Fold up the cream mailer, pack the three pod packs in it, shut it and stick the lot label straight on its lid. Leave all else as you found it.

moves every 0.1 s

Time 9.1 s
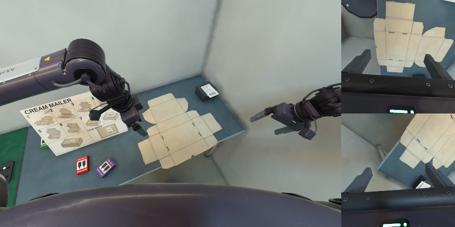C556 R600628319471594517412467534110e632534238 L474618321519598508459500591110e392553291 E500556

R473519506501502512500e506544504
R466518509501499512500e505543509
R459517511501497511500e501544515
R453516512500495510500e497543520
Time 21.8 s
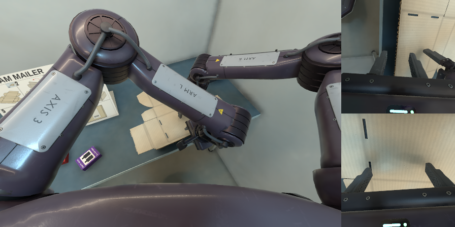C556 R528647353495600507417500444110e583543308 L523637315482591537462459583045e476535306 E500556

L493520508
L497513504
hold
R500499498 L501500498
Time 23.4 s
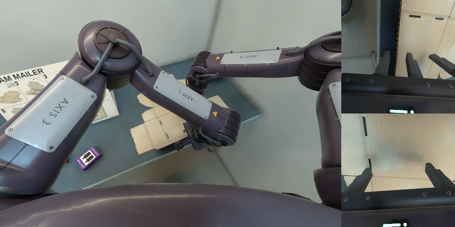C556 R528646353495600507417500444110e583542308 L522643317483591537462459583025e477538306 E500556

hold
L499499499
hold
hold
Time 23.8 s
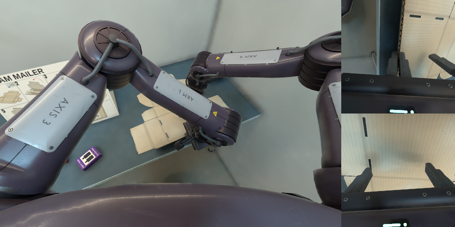C556 R528646353495600507417500444110e583543308 L523643317483591537462459583003e477538306 E500556

R495498497500502500500 L493499498500503500500
R489497494500505500500 L484499498500507500500
R485496493500507499500 L472500500500512500500
R484496493500507499500 L463500501500516500500
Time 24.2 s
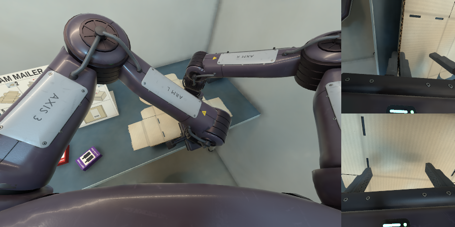C556 R524645352496600507414500450110e581543309 L516643317487591539472459587003e470536308 E500556

R484496493500507500500 L458499501500518500500e456484507
R486497493500507500500 L459499502500518500500e453483504
R487496493500507500500 L466499502499515500500e458488501
R486496493500507500500 L474500502500510500500e468491499
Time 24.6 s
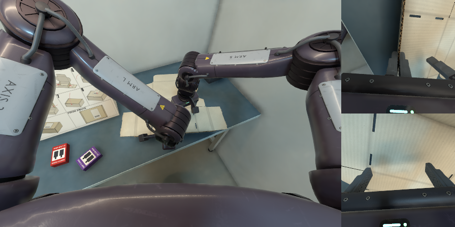C556 R518644349497600508409500460110e578543309 L499643319498591541496459591003e451529310 E500556

R490497495500505500500 L485500501500506500500
L495499500
hold
hold
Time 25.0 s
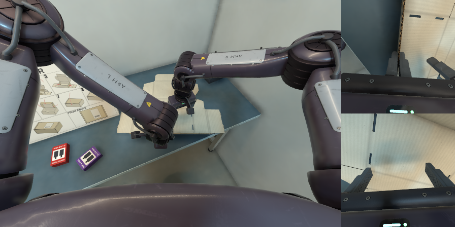C556 R516643348497600508407500464110e577544310 L495643319501591541501459591003e446527310 E500556

hold
hold
R500499498
R501499498
hold
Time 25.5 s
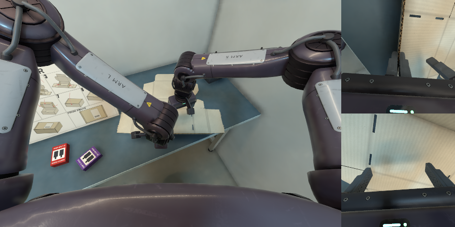C556 R516643348497600508407500464110e577544310 L495643319501591541501459591003e446527310 E500556

hold
L500499499500500500513
hold
hold
hold
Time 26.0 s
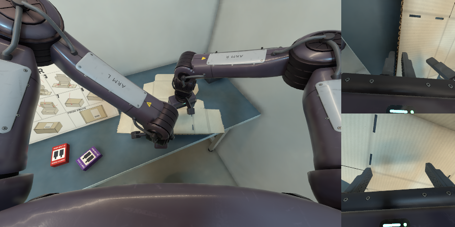C556 R516643348497600508407500464110e577544310 L496643319501591541501459591016e446527310 E500556

hold
R500508499 L500495497
R500520499e495510502 L500488494
R500522498e494510502 L496482489498500499500
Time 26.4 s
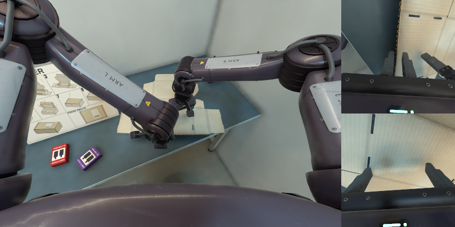C556 R516649348497600508407500464110e576546310 L495640318501592540501460592016e446526309 E500556

R500516498 L490478485494501496500
R499510499 L479485485487502492500e442485484
R499508499 L470495486481502489500e423494477
R499508499 L466501486478503487500e417508469
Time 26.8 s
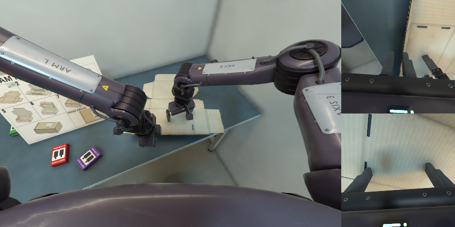C556 R516653348497600508407500464110e575549311 L485635312513597519500481598016e422520303 E500556

R500507499 L463507488481503487500e420525464
L459512491485502490500e430539462
L462515495491501494500e451538467
L471514498e472527477
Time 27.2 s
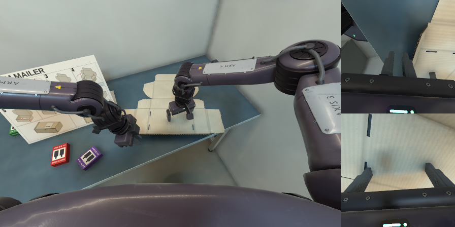C556 R517653349497600508407500464110e575549311 L469640309527596500501500600016e393534288 E500556

L485509499e486515488
L495503500500500501500e496506497
hold
hold
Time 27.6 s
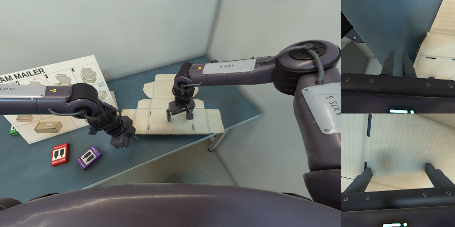C556 R516653349497600508407500464110e575549312 L466642309526597500501500600016e388538285 E500556

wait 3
L501499501
hold
hold
R499508499 L495514505500500500484e500513502
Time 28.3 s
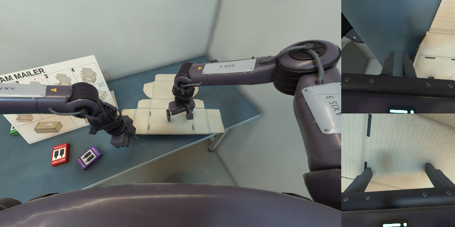C556 R516653349497600507407500464110e575549312 L466642310526597500501500600016e389538285 E500556

R499509499 L490526513e498525502
L490520528e502521506
L493507542
R500510499 L504499546
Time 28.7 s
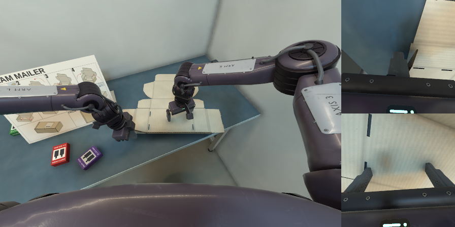C556 R516653349497600507407500464110e575549312 L463649322526597500501500600000e390545288 E500556

L514496543
L528495531
L539496517
L542501501e528502522
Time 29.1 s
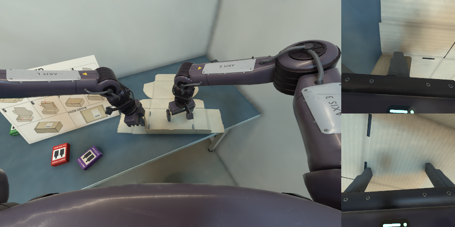C556 R516653349497600507407500464110e575549312 L474648335526597500501500600000e401545299 E500556

L539506489500500500500e526504518
L528509484
L516509485
L507506491
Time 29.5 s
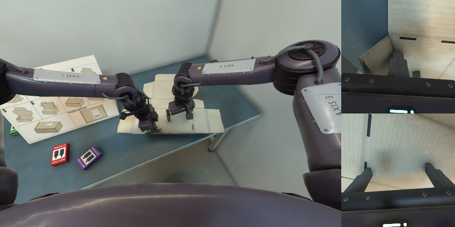C556 R516653349497600507407500464110e574549312 L486651329526597500501500600000e409548304 E500556

L502502497
hold
hold
hold
hold
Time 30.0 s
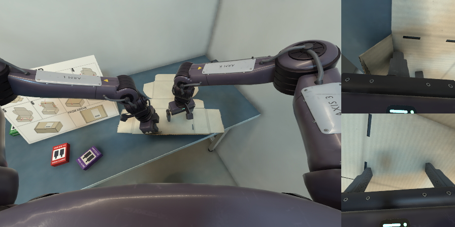C556 R516653349497600507407500464110e574549312 L487652329526597500501500600000e409548304 E500556

L499500500
L499501500
hold
hold
hold
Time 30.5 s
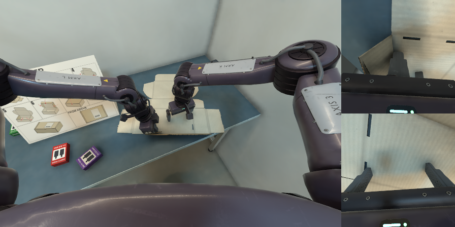C556 R516653349497600507407500464110e574549312 L487652329526597500501500600000e409548304 E500556

L494497511499496502500
L487494524498491504500
L480491537497484506500
L473490544496478508500e514492507
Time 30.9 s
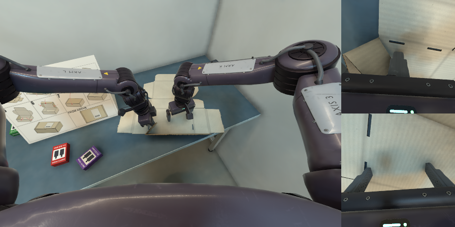C556 R516653349497600507407500464110e574549312 L481650338520598500487502599000e410547305 E500556

L469491544496472508500
L467494539497469507500
L466496535498468506500
L466497534498467507500
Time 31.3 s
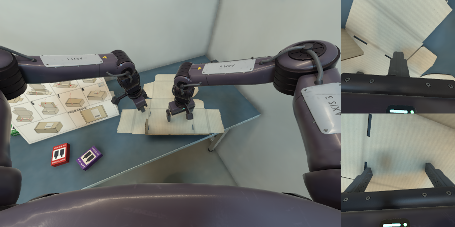C556 R516654349497600507407500464110e574549312 L467647357509600502444504583000e414546307 E500556

L466498534497468507500
L470500531497471506500
L480508520499481504500
L492514508500492502500
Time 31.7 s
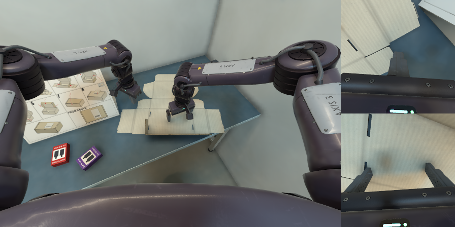C556 R516654349497600507407500464110e574549311 L455648369501600500415501553000e421550310 E500556

L497510502
L500503500
hold
L501499500500500500500
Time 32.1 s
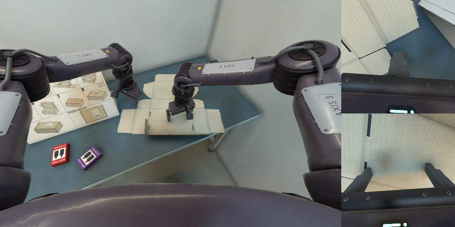C556 R516654349497600507407500464110e574549312 L454650370500600500414500551000e422551310 E500556

L500500500
L500501500
L500507499e504502502
L500513498e505504501
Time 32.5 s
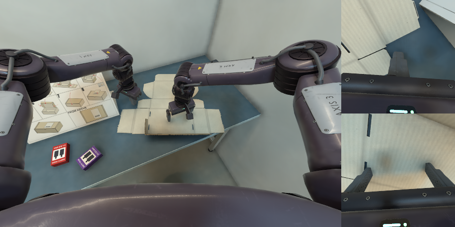C556 R516653349497600507407500464110e575549312 L454652370500600500414500551000e422551310 E500556

L500512499
L501507499
L504504499
L507503499
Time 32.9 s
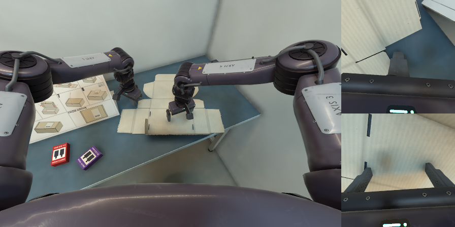C556 R516653349497600508407500464110e575549312 L454654370499600500414499551000e423552311 E500556

L508501499
L506497499
L503490499
L504484499
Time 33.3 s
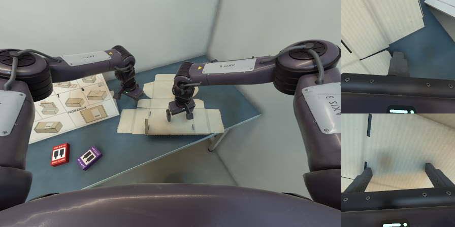C556 R516653349497600507407500464110e575549311 L456651369499600500414499551000e424551311 E500556

L510478499
L516474500
L523475500
L530479500
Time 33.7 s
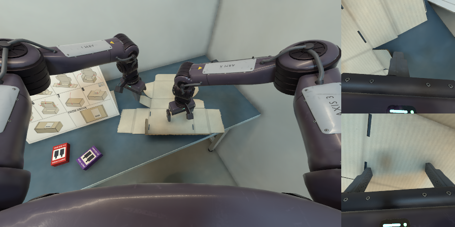C556 R516653349497600507407500464110e575549312 L462640370499600500414499551000e425547311 E500556

L534486500
L536494500500503499500
L533500501501517498500e521499505
L530506502502533496500e518496503
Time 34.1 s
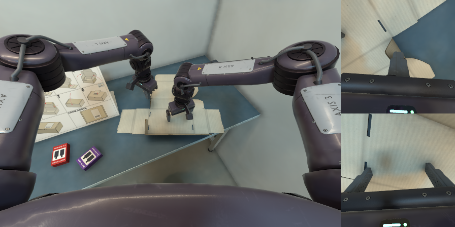C556 R516654349497600507407500464110e574549312 L477639370501600501425501566000e433546313 E500556

L526513502502539496500
L524517502502540496500
L522521504502540496500
L518524503502539496500
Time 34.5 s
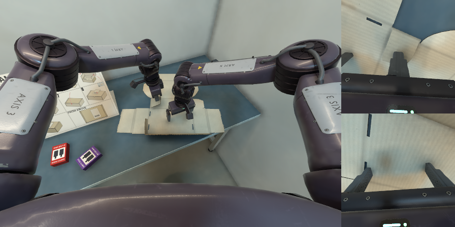C556 R516653349497600507407500464110e574548311 L487646371508600500477501597000e441546314 E500556

L511519501502529497500
L505512501501518498500
L501506500
L500502500500502500500
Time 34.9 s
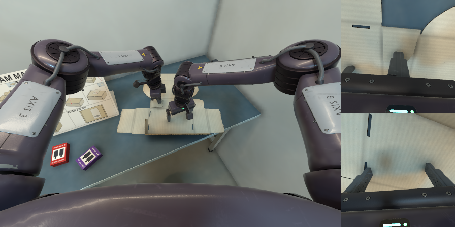C556 R516653349497600507407500464110e574548311 L490651371510599499501501600000e445549314 E500556

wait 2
L499501500500499500540
L499501500500500500540
L499501500500500500540
L499500500500500500540
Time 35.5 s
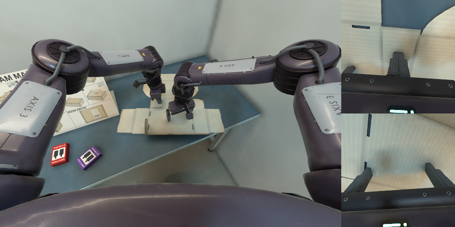C556 R516653349497600508407500464110e574548312 L490651371510599499501501600007e445549315 E500556

L500501500501500500540
L500501500501500500540
L500501500500500500540
L500501499499500500540
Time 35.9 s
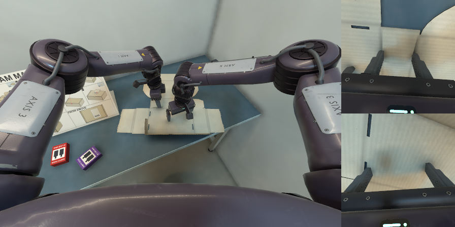C556 R516653349497600507407500464110e574548312 L490651372510599500501500600064e445549314 E500556

L500501499500500500540
L499499500500500500531
hold
hold
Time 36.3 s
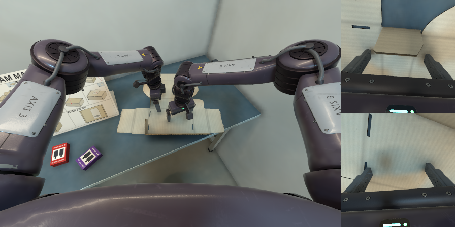C556 R516653349497600507407500464110e574548311 L490651371510599499501500600110e445549314 E500556

L499500500
L494497500499500501500
L488493499497500502500
L481489498496500503500
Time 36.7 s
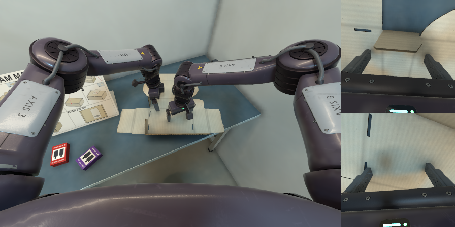C556 R516653349497600507407500464110e574548312 L487649371509600497501502600110e445548314 E500556

L476486495494500504500
L474485491493500505500
L476487487494500506500
L485492487496500504500
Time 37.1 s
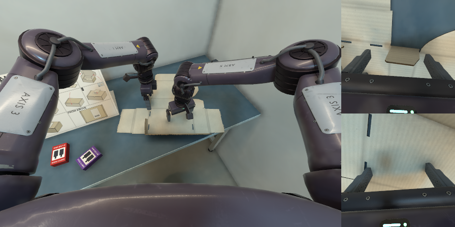C556 R516653349497600507407500464110e574548311 L476643368501599489501511599110e443544314 E500556

L495495489
L500493489500500501500
L501489488
L500487485
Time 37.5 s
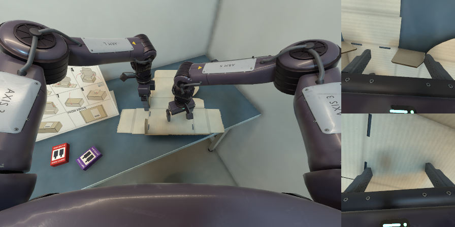C556 R516653349497600507407500464110e574548311 L475640363500599489501511599110e438540313 E500556

L500487482
L500489478
L500491476
L500495476
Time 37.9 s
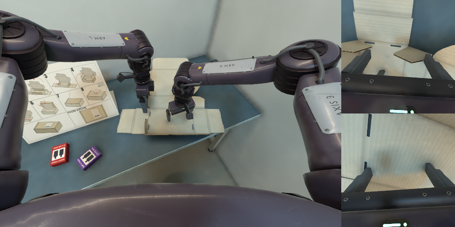C556 R516653349497600507407500464110e574548311 L475634356500599490501510599110e431535311 E500556

L500498476
L499501477
L499503479499501500500
L499506482504504500500
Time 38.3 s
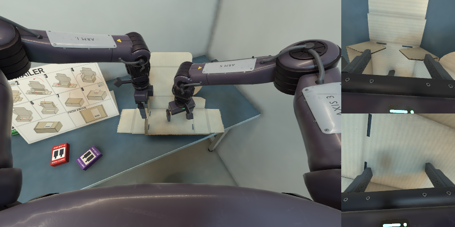C556 R516653349497600508407500464110e574548312 L475633348500600491501509600110e424534309 E500556

L499507486509505500500
L500505491507504500500
hold
hold
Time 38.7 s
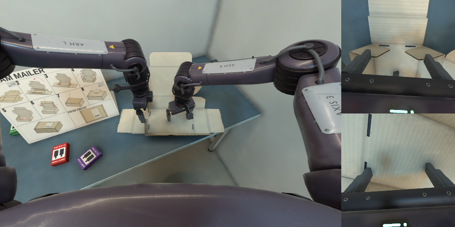C556 R516653349497600508407500464110e575549312 L475633345500600501506499600110e419533307 E500556

L500507498499500500500
L499507498499500500460
L499508498499500500460
L499509498499500500460
L499511498
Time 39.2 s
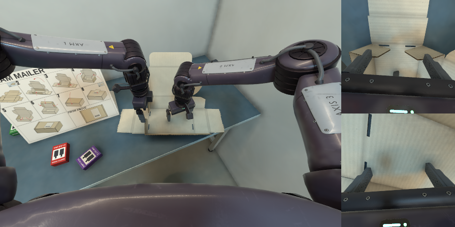C556 R516653349497600508407500464110e574549312 L475633345500600501506499600099e419533307 E500556

L499512498499500500460
L499513498499499501460
L500513498499498501468
L500516498
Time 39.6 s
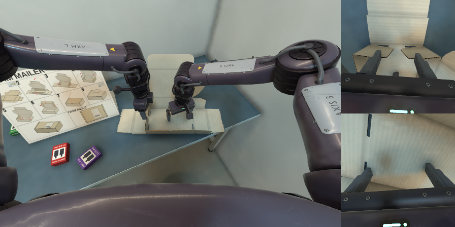C556 R516653350497600508407500464110e574549312 L475635345500600501506499600060e419534308 E500556

L500517498498497500500
L501516498498496500500
L501516499499497501500
hold
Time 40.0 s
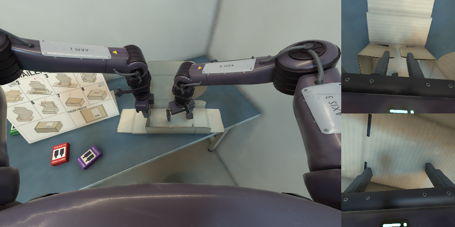C556 R516653350497600508407500464110e574549313 L476638345501600501502499600035e420536309 E500556

hold
hold
R500501499500500500460 L499515499498500501509
R501491497500498500460
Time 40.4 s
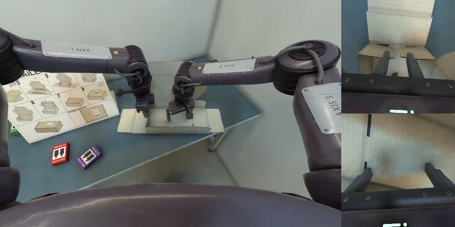C556 R516653350497600508407500463110e575549312 L476638345501600501501499600034e420536309 E500556

R510476492500489501460 L498514499
R520465486499479503500
R527465480498472505460e541472483 L497514499499500501500
R531469477498468505460e543473478 L497516499
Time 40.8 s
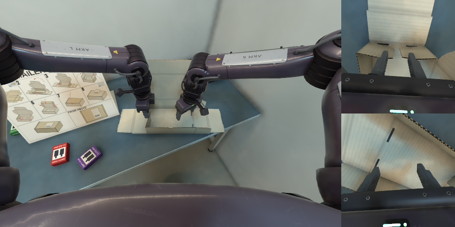C556 R524640343491599506421496439070e588539307 L477637345501600501501499600041e420536309 E500556

R530475473500466505460e542479474
R528482469502466505460
R527489464504466505460
R525496461505467505461
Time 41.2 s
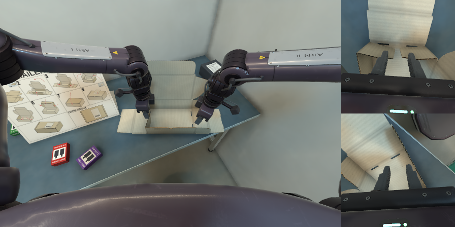C556 R536632329481598502463495407024e607533293 L477638345501600501501499600040e420536309 E500556

R521506463505470505500
R517517468504475505500e530518471
R510534480502486503500e518528486
R504545494e503530503
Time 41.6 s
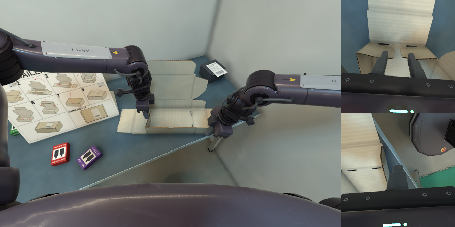C556 R544640316474597500498500400000e619541282 L476638345501600501501499600041e419536309 E500556

R500533516e493519513
R498515534e486507518
R494504541e482499521
R487502539
